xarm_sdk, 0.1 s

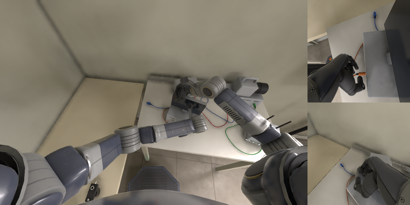R 496 -121 245, -9 44 -89, 99 0 -10, 3, tips 17 33 106, 18 60 106, 6 44 74, -10 40 66, -21 39 59. L 386 -198 73, 26 -51 -82, -5 -86 51, 12, tips 18 -28 106, 17 -66 108, 6 -44 74, -10 -40 66, -21 -39 59. Base. Head 0 56. Camera 99 -1 778, 56 0 -83, 0 -100 0
right.set_servo_cartesian([495.6, -120.7, 244.5, -173.3, -26.0, 86.8])
right.set_gripper_position(30)
right.move_thumb(17.1, 33.4, 106.2)
right.move_index(18.3, 60.1, 106.4)
right.move_middle(6.2, 43.6, 74.1)
right.move_ring(-9.7, 40.3, 65.8)
right.move_little(-21.4, 39.4, 59.4)
left.set_servo_cartesian([385.9, -197.9, 72.8, 147.9, -14.6, 5.4])
left.set_gripper_position(106)
left.move_thumb(17.6, -28.0, 106.0)
left.move_index(17.3, -66.4, 107.9)
left.move_middle(6.5, -43.5, 73.7)
left.move_ring(-9.6, -40.2, 65.5)
left.move_little(-21.0, -38.8, 59.3)
base.move(0.0, 0.0, 0.0)
head.move(0.1, 56.0)

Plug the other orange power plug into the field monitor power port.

right.set_servo_cartesian([494.5, -121.1, 229.6, -171.1, -25.6, 85.9])
right.set_gripper_position(106)
right.move_thumb(17.1, 33.4, 106.3)
right.move_index(13.3, 76.4, 114.4)
right.move_middle(6.3, 43.6, 73.9)
right.move_ring(-9.7, 40.3, 65.9)
right.move_little(-21.2, 39.3, 59.5)
left.set_servo_cartesian([386.7, -197.8, 72.8, 148.0, -14.5, 5.4])
left.set_gripper_position(107)
left.move_thumb(17.5, -27.2, 106.3)
left.move_index(17.2, -66.2, 107.9)
left.move_middle(6.5, -43.6, 73.9)
left.move_ring(-9.7, -40.3, 65.3)
left.move_little(-20.7, -38.7, 59.3)
base.move(0.1, -0.2, 0.0)
